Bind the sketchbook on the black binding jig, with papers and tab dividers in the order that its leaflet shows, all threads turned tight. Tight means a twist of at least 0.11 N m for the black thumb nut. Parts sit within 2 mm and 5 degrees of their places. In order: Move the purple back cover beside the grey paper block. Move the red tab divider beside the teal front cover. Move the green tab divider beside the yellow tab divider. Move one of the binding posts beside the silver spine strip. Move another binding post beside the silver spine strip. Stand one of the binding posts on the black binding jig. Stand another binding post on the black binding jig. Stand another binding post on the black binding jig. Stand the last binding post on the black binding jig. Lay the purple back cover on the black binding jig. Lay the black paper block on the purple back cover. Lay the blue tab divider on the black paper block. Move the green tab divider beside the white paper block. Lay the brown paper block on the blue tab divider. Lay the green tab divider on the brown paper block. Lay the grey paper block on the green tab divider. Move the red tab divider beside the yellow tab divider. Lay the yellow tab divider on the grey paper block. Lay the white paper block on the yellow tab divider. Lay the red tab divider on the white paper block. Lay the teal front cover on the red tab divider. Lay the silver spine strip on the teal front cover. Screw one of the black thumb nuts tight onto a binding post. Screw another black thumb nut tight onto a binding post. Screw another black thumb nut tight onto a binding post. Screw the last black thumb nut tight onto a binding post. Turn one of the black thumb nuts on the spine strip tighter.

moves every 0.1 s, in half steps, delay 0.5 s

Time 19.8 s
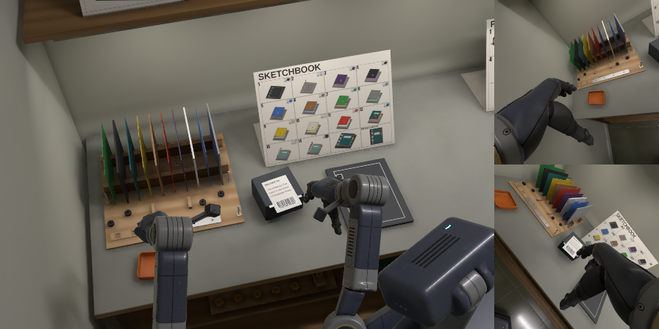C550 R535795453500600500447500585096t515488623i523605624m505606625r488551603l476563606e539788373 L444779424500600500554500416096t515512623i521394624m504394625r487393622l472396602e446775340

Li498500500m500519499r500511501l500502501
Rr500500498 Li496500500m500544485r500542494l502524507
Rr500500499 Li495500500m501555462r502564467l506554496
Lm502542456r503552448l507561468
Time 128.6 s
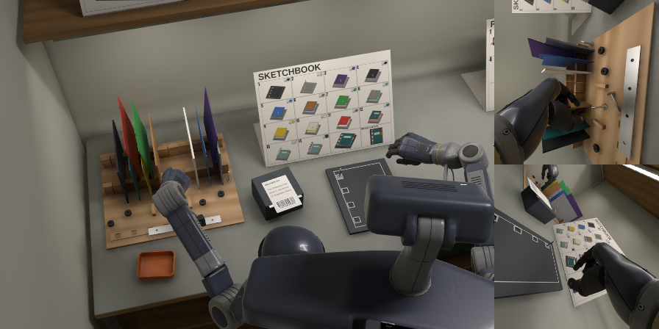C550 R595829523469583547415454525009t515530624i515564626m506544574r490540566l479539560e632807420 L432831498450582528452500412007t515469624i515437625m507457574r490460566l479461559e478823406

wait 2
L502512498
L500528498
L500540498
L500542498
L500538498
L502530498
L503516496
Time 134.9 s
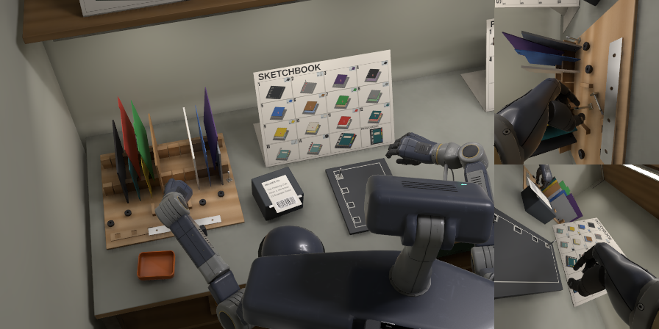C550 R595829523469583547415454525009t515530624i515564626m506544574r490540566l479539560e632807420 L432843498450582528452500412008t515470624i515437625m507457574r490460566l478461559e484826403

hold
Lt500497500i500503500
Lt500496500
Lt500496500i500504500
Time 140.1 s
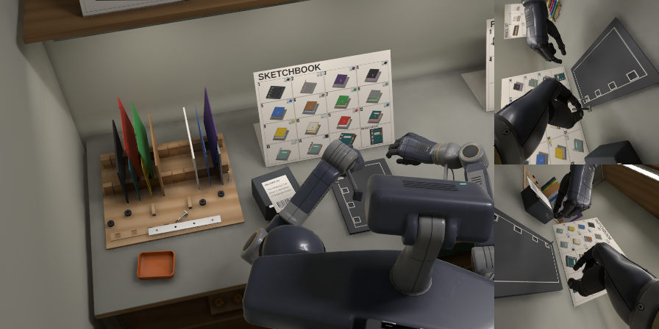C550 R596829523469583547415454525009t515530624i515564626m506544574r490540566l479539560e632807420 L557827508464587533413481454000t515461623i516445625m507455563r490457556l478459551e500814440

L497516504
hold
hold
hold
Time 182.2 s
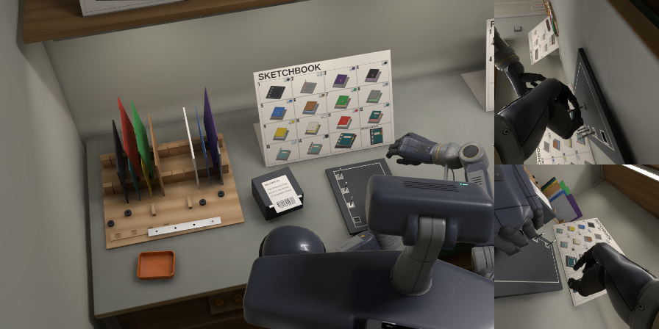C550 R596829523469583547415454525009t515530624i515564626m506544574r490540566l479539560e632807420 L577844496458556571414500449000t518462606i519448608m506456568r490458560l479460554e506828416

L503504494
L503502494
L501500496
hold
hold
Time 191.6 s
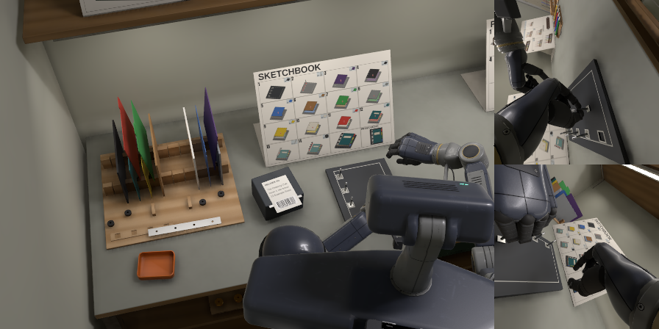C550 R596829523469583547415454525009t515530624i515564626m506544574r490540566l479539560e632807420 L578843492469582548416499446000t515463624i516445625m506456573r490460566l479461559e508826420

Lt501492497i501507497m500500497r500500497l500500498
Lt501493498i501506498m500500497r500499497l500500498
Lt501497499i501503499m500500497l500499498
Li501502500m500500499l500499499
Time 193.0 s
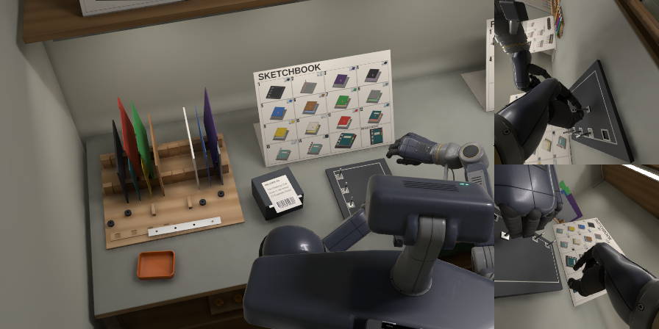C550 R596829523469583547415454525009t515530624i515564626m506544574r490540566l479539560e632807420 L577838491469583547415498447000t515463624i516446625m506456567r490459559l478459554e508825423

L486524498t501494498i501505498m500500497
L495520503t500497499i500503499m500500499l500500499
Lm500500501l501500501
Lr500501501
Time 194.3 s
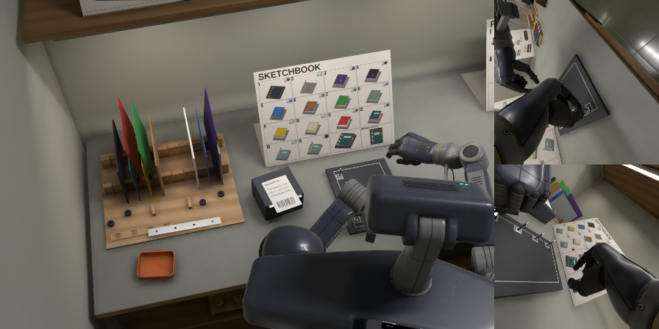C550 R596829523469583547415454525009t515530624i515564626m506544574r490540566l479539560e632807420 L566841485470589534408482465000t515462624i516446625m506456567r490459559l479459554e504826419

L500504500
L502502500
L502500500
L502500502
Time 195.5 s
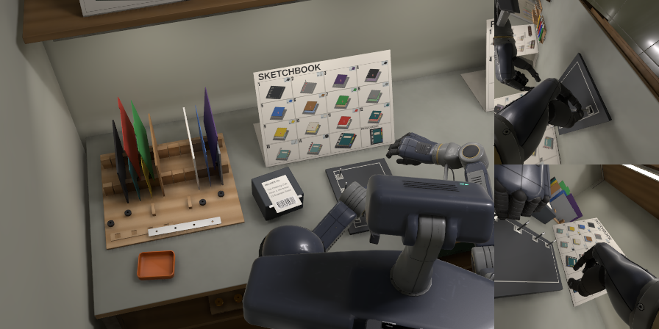C550 R596829523469583547415454525009t515530624i515564626m506544574r490540566l479539560e632807420 L567843486471589535410486460000t515462624i516445625m506456567r490459559l479459554e504827417

Li501504499m500500498
Lt501496499i501503499m500500499l500500499
L498500500i500503499r500500501
Lm500500501l501500501
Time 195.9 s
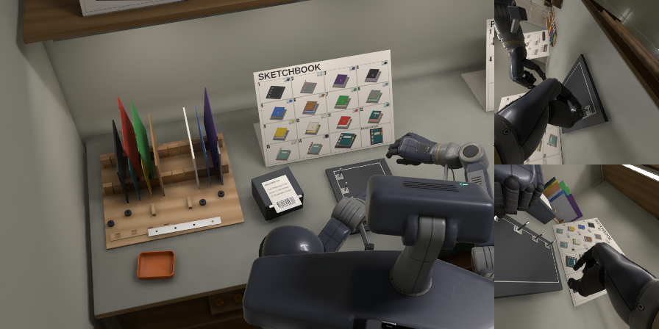C550 R595829523469583547415454524009t515530624i515564626m506544574r490540566l479539560e632807420 L566843484480585548409502459000t515462624i516446625m506456567r490459560l479459554e506831398

hold
Lt500497499i500503499l500500501
Lt500499500i500501500l499500500
Lt500501500i500499500m500500499r500500499
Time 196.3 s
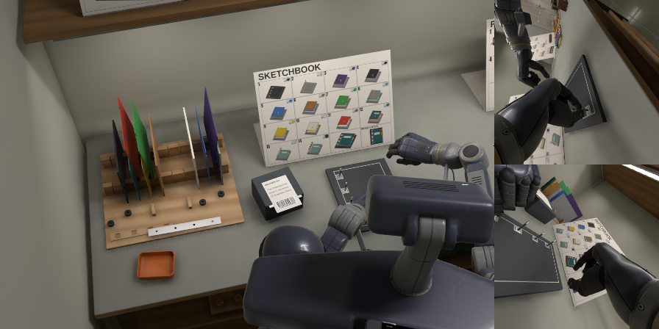C550 R596829523469583547415454525009t515530624i515564626m506544574r490540566l479539560e632806420 L566843484482584551409505459000t516462624i517446625m507456566r490458559l478459553e506831395

Lt500502500i500498500l500500499
Lt501503500i500497500
Lt500504500i499495500
Lt500504500i499494500m500500502r500501503l501501502
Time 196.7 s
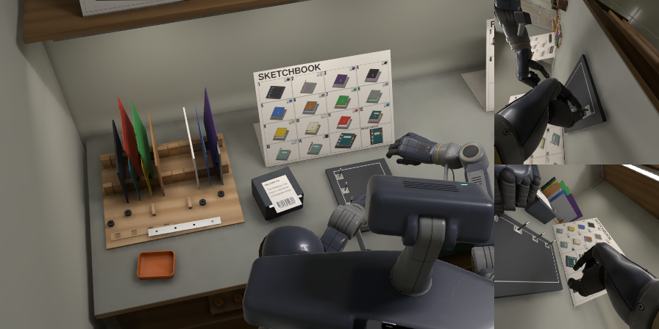C550 R596829523469583547415454525009t515530624i515564626m506544574r490540566l479539560e632807420 L566843484482584551409505459000t515463624i516446625m507456567r490458560l478459554e506831395

Li499495500r500501505l501502503
Lt500502500m500500502
Li500498500m500500502r500501503l501501503
Lm500500502r500500502
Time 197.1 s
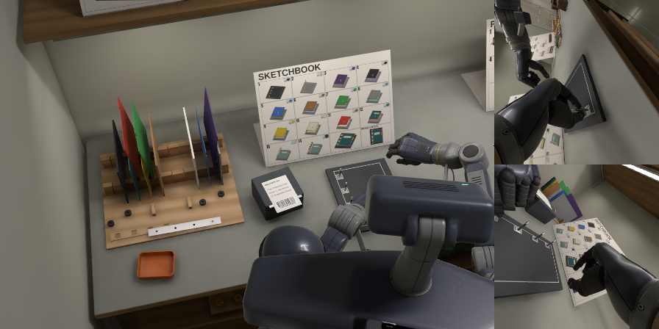C550 R596829523469583547415454525009t515530624i515564626m506544574r490540566l479539560e632807420 L566843484482584551409505459001t516466624i516443625m507456566r490458559l478459553e506831395

Lm500500502r500500502
L500496498m500500502l500500501
L501486492m500500502
L504470486m499500502l500499501
L507452483m499500502
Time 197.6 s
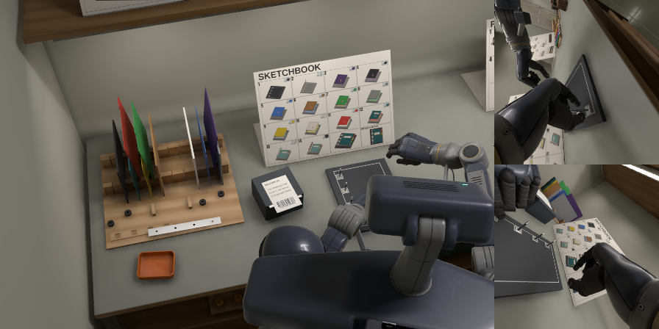C550 R596829523469583547415454525009t515530624i515564626m506544574r490540566l479539560e632807420 L566843484482584551409505459007t515469624i516438625m507456570r490460565l479462558e506831395

L507438479
L505444483m500500502
L504462488
L501480494m500501501
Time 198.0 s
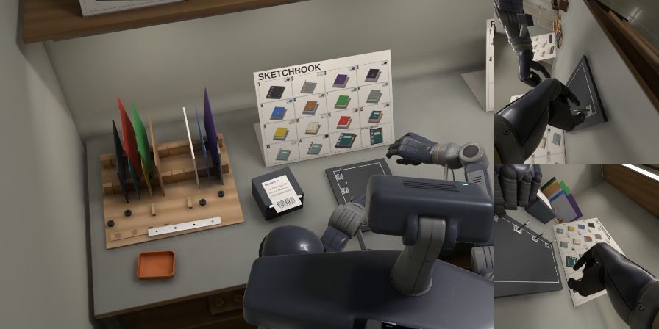C550 R596829523469583547415454525009t515530624i515564626m506544574r490540566l479539560e632807420 L566840483482584551409505459007t515469624i516437625m507456572r490459566l479462559e506831396

hold
L500498498
hold
hold
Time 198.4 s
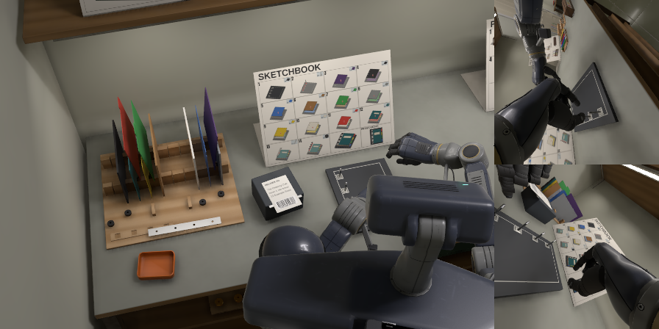C550 R596829523469583547415454525009t515530624i515564626m506544574r490540566l479539560e632807420 L567829480482584551409505459007t515469624i516437625m506456574r490459566l479461559e505830404

Lt499505501i500494502m500500504
Lt499518503i500481503m499495523
Lt500531501i502469501m498472543
Lt501535498i505470499m499448544
Lt501527496i505477497m501448527
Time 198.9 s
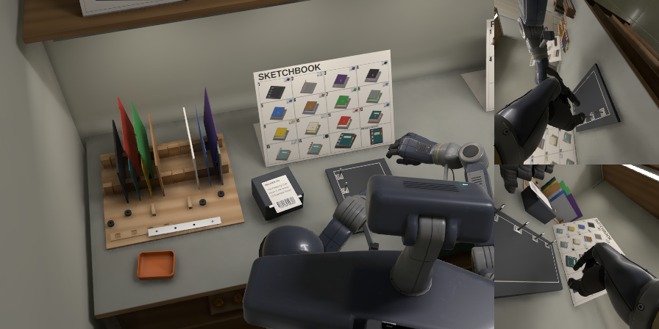C550 R596829523469583547415454525009t515530624i515564626m506544574r490540566l479539560e632807420 L568828479482584551409505459007t515469624i516437625m506457574r490459566l479461559e505830405

Li506486497m502464508
Lm502482500
hold
hold
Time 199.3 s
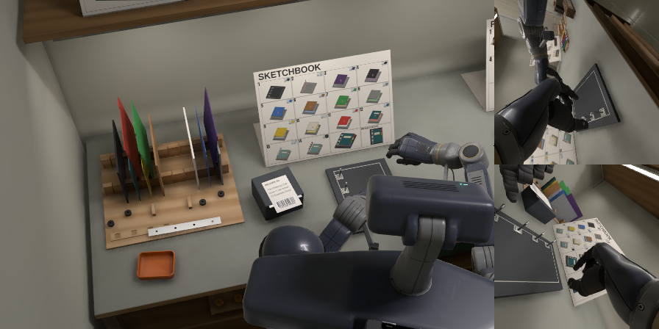C550 R596829523469583547415454525009t515530624i515564626m506544574r490540566l479539560e632807420 L568828479482584551409505459062t515497626i518408627m504433618r490459566l479461559e505830405

Lm500499500
R500496498 L498498498
R500486498e500486502 L498488498e494486509
R498470498e500470502 L498472498e494470509
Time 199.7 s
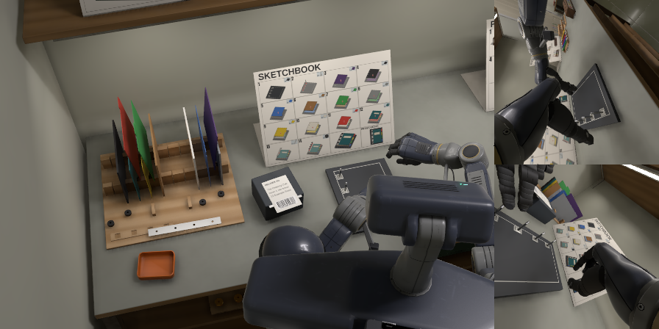C550 R596829523469583547415454525009t515530624i515564626m506544574r490540566l479539560e632807420 L568828479482584551409505459096t515512623i523394624m506395625r490459566l479461559e505830405

R498460498e500460502 L498460498e499460506
R499462496e500458502 L500462498e502460502
R501472496e498468502 L500472498e500470502
Le500486502
hold
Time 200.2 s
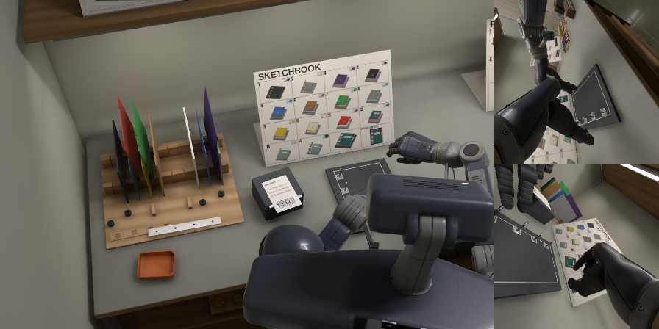C550 R596826523469583547415454525009t515530624i515564626m506544574r490540566l479539560e632804420 L567825480482584551409505459096t516512623i524394624m507394625r490459566l479461559e504827406

hold
hold
hold
R499490496497504495500 L488488498t499489501i500506501m500506500
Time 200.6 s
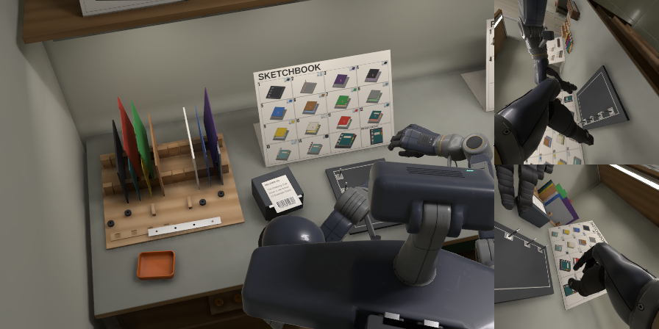C550 R596820523469583547415454524009t515530624i515564626m506544574r490540566l479539560e632798420 L568820479482584551409505459096t516512623i524394624m507394625r490459566l479461559e504821406

R497482495493510491500 L476476500502500502500t499483501i500512501m500512500
R495472493490516484500 L459458504504500503500i500512501m500512500
R495464491485520479500 L446442506504502501500t500487500i500507499m500512500
R496460489483522477500 L434432506504502501500t500485500i500508499m500512500
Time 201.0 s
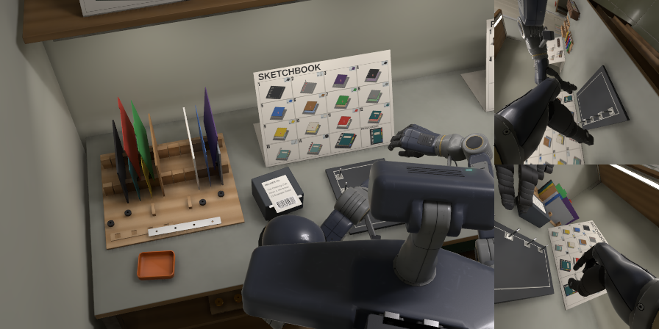C550 R596820523469583547415454525009t515530624i515564626m506544574r490540566l479539560e632798420 L568820479482584550409505459096t516512623i524394624m507394625r490459566l479461559e504821406

R496460489485524477500 L430428505504502503500t500485500i500510500m500512500
R493462491485524477500 L428426505504504503500t500486500i500511500m500512500
R493462491483522477500 L428426507504504503500t500490500i500512500m500512500
R495462491483522477500 L428426507503502505500t500492500i500512500m500512500
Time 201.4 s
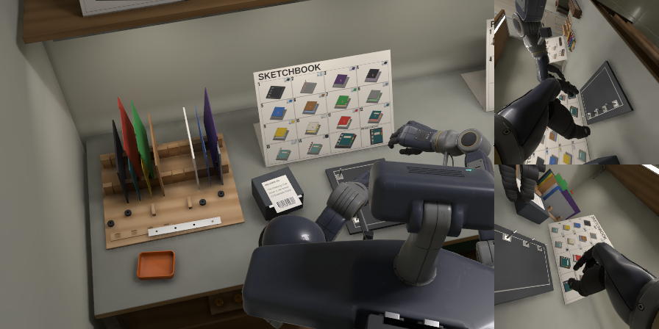C550 R595815522483589542414466537009t515530624i515564626m506544574r490540566l479539560e633798420 L559811481481583552409505460072t515495624i523408626m506407625r490459566l479461559e502821408

R495462491485522477500 L428428509505502505500t500492500i500512500m500512500
R495462491485524477500 L425432512506504503500t500491500i500513500m500512500
R495462491483524477500 L421440516508504503500t500501500i500507500m500502500
R495462491483522477500 L415454523509504506500t501496499i500503499m500503499r500500499
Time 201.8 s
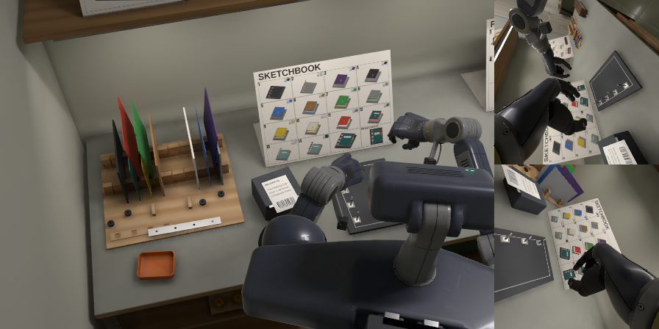C550 R595807520506594532418487555009t515530624i515564626m506544574r490540566l479539560e633793424 L544795482482581556408505462041t515478624i523420626m506422625r490459566l479461559e497817419

R495464491485522477500 L410468530511506508500t500499500i500504500m500504500r500501500
R497464493485522477500 L409484538515510508500t500498500i500502500m500503500
R497464493483522477500 L412498543517510509500t500496499i500504499m500503499r500500499l500500499
R497464491483524477500 L416514547519510509500t500498500i500502500m500502500r500499500l500500501
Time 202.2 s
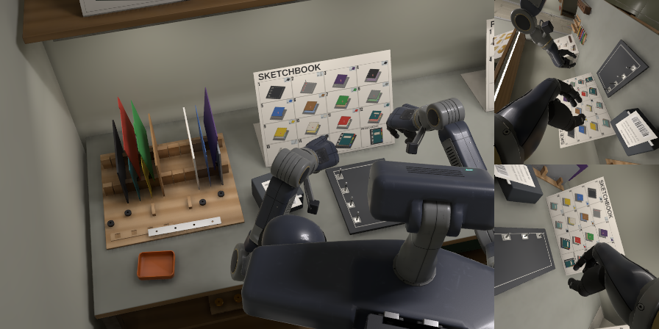C550 R595799518527595518428508569009t515530624i515564626m506544574r490540566l479539560e630784431 L527780486481578560406504465019t515469624i523435626m506436626r490459566l479461559e488809430

R499464492485524477500 L417522550519510509500t500498500i500502500m500502500l500500501
R499464492485522477500 L417526550519510509500t501495498i500503499m500503499r500500498l500500499
R499466492485520479500 L417526550520512511500t500500501i500501500m499500500r500500501l501500500
R499472494488516484500 L417526550520512511500t500501501m500499501l501500500
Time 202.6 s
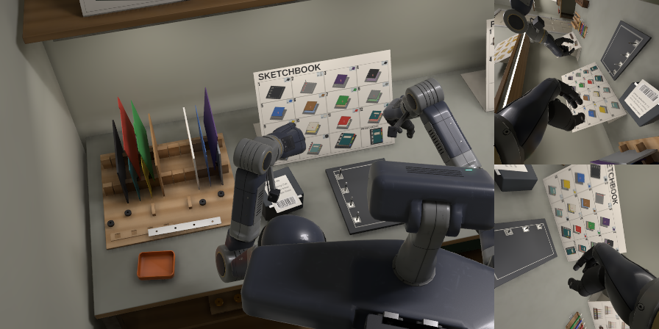C550 R595792516545589500444528578009t515530624i515564626m506544574r490540566l479539560e623771438 L507776495481570569404502472015t515468624i523438625m506438625r490460566l479461559e481808426

R501480494492512487500 L419526550519512511500m500499501l500500501
L421526550519510509500i500499500
R503496494500502498500 L427528549519510509500e479486505
L448530548513506508500
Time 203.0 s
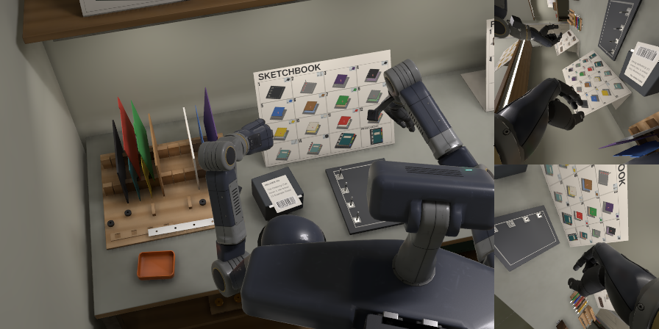C550 R595784514557580481464545582009t515530624i515564626m506544574r490540566l479539560e612757442 L488781507483558580402499480008t516464623i523441625m506441624r490460565l479461559e480810421

L469532544507504505500
L486528534
L494520523
L500510512
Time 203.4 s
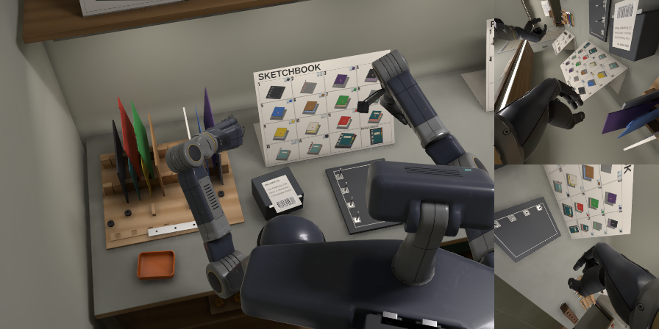C550 R595781514561575475472550582009t515530624i515564626m506544574r490540566l479539560e608752442 L471787519487545588401495488012t515466625i524440625m506440625r490459566l479461560e476808421

hold
L503498496
hold
hold
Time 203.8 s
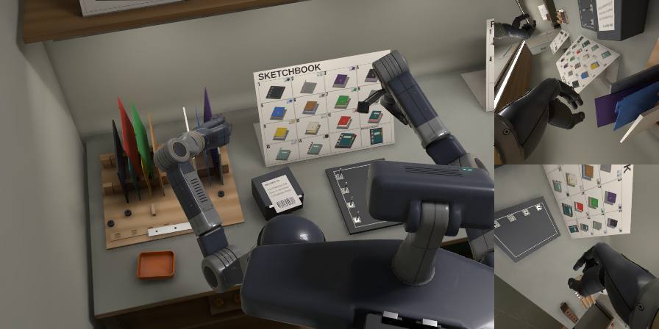C550 R595781514561575475472550582009t515530624i515564626m506544574r490540566l479539560e608752442 L466794528488542590401493490012t515466625i524440625m506440625r490459566l479461560e475806423

hold
hold
hold
L505496497
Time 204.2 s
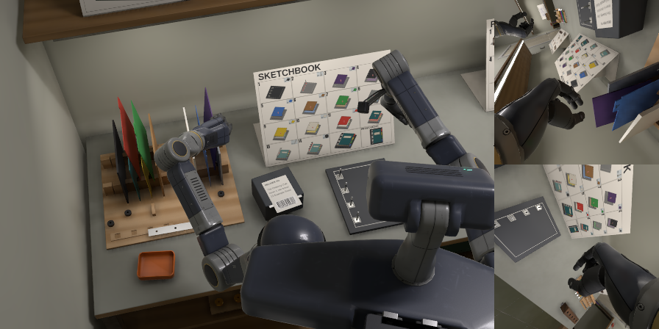C550 R595781514561575475472550582009t515530624i515564626m506544574r490540566l479539560e608752442 L466794528488542590401493490012t515466625i524440625m506440625r490459566l479461560e475806424

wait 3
L502508500
L502518502498500502500
L503526505
L503532505500500502500
L502538502
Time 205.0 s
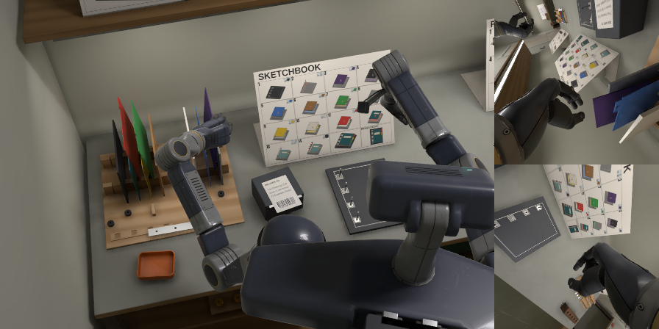C550 R595781514561575475472550582009t515530624i515564626m506544574r490540566l479539560e608752442 L466794528488542590401493490012t515466625i524440625m506440625r490459566l479461560e475806424

L500536498
L501528496
L503522496
L503512496
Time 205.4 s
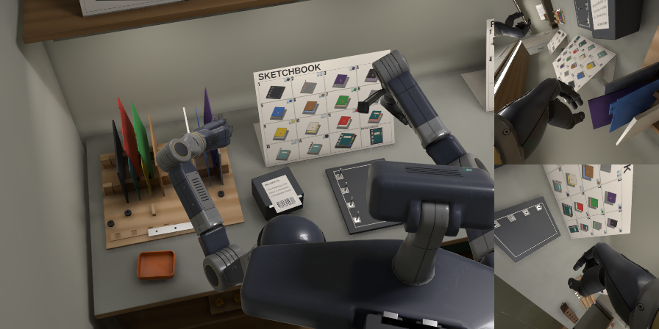C550 R595781514561575475472550582009t515530624i515564626m506544574r490540566l479539560e608752442 L466799529487543589401492490012t515466625i524440625m506440625r490459566l479461560e477807423

hold
hold
Lt501490498i498506499m498508498
Lt503483495i497512495
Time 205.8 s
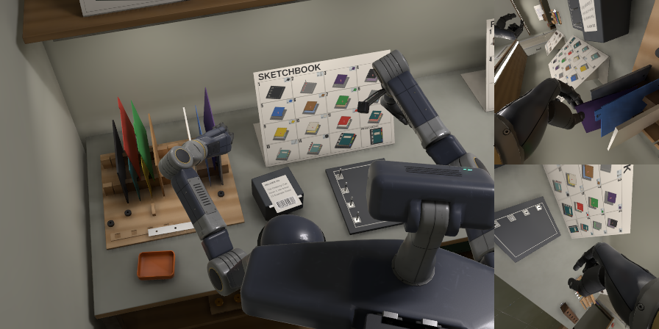C550 R595781514561575475472550582009t515530624i515564626m506544574r490540566l479539560e608752442 L466807530487543589401492490012t515466625i524440625m506440625r490459566l479461560e479809421

Li497512495
Lt502485495i498512494m499504499
Lt503477491i499512494m500506498
Lm500508497
Lm501510496
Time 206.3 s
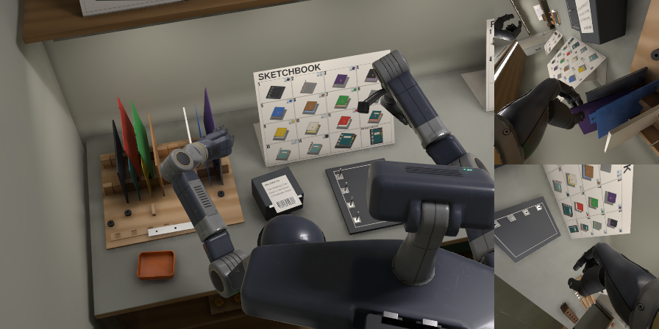C550 R595781514561575475472550582009t515530624i515564626m506544574r490540566l479539560e608752442 L466808530487543589401492490004t516462624i522443625m505444625r490459566l479461560e479809421

Lt504480491i500513494m501511495
Lm502512494
L502498498
hold
